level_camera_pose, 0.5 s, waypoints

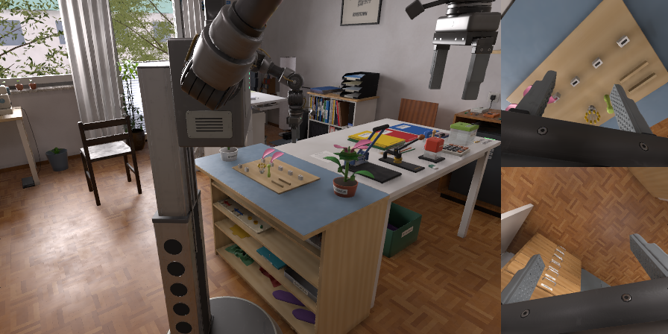R 368 91 594, 0 100 0, 5 0 100, 110. L 224 483 1562, 3 100 -1, -33 0 -94, 70. Base. Camera 681, -1 38 93, 100 2 0
R592523398500600500505500600110 L556621640503600499467500406070 B500500500

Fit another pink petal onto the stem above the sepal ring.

L540633668501600500546500411070 B500500501
